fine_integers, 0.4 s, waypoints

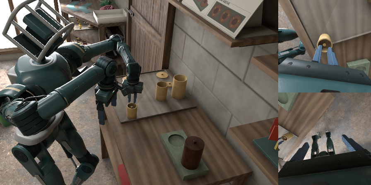R 397 -126 357, 0 0 -100, 0 -100 0, 110. L 373 267 126, 0 0 -100, 100 9 0, 20. Base. Camera 720 -853 1024, -22 78 -58, 96 29 4
39678,-12621,35701,-31416,3,2,11000,37265,26740,12602,21226,23155,-48,1963,0,0,0

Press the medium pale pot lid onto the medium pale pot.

39681,-12621,35710,-31415,3,-1,11000,37286,26739,12582,21226,23157,-41,1963,-895,1066,-342
